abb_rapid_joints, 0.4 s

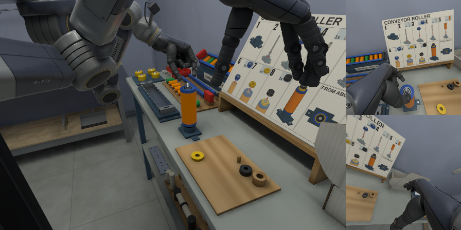R joints -64 82 50 100 -69 -98 -24, 491 -57 308, 0 0 -100, 100 0 0, 96, tips 15 -12 123, 21 106 124, 4 106 125, -13 107 122, -28 104 102. L joints 80 40 -54 136 45 -101 56, 400 278 208, 26 -40 -88, -84 -54 0, 22, tips 14 -21 124, 15 -73 125, 6 -43 74, -10 -40 66, -21 -39 60. Torso joints 601. Base. Camera 379 -351 412, -4 88 -48, 100 1 -7
T_ROB_R: MoveAbsJ [-64.3,82.2,49.6,99.9,-69.5,-98.0,-23.9], vmax, fine, tool0;
T_ROB_R: g_MoveTo 96.0;
T_ROB_R: Set_thumb [14.9,-12.0,123.1];
T_ROB_R: Set_index [21.1,105.6,124.2];
T_ROB_R: Set_middle [3.9,106.3,125.3];
T_ROB_R: Set_ring [-12.6,106.7,121.6];
T_ROB_R: Set_little [-28.1,104.4,102.2];
T_ROB_L: MoveAbsJ [80.1,40.0,-53.9,135.7,45.1,-100.9,56.4], vmax, fine, tool0;
T_ROB_L: g_MoveTo 22.4;
T_ROB_L: Set_thumb [14.4,-20.9,124.4];
T_ROB_L: Set_index [14.9,-73.4,125.5];
T_ROB_L: Set_middle [6.5,-43.3,73.9];
T_ROB_L: Set_ring [-9.6,-40.2,66.1];
T_ROB_L: Set_little [-21.0,-39.0,59.9];
Set_torso [601.2];
Set_base [0.0,0.0,0.0];

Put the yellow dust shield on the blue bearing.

T_ROB_L: g_MoveTo 71.6;
T_ROB_L: Set_thumb [15.3,12.6,122.9];
T_ROB_L: Set_index [15.0,-105.5,123.3];
T_ROB_L: Set_middle [6.4,-43.4,73.7];
T_ROB_L: Set_ring [-9.6,-40.3,66.3];
T_ROB_L: Set_little [-20.7,-39.0,59.9];
Set_base [0.1,0.1,0.0];
